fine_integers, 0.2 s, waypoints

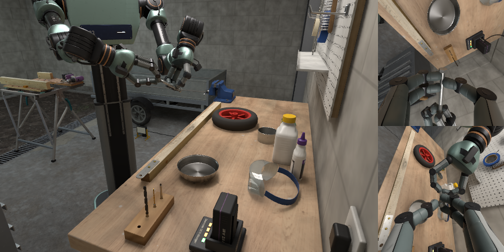R 644 85 1231, -9 87 -48, 48 46 75, 1, tips 0 -12 144, 12 6 146, -12 5 146. L 637 152 1186, 40 -43 -81, 91 28 30, 0, tips 0 11 129, 12 -7 130, -12 -7 130. Camera 1409 -112 1390, -86 35 -38, 38 93 0
64405,8469,123056,-5498,-23876,-13768,92,0,-1232,14449,1152,607,14620,-1151,533,14576,63727,15200,118615,15895,19580,-1177,12,0,1066,12886,1151,-652,12991,-1152,-660,12996

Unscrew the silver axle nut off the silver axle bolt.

64432,8432,123057,339,-26251,-15552,0,0,-356,14068,1152,-155,14289,-1151,40,14370,63766,15180,118611,15808,19669,-1162,32,0,-325,11900,1151,565,12208,-1152,593,12137
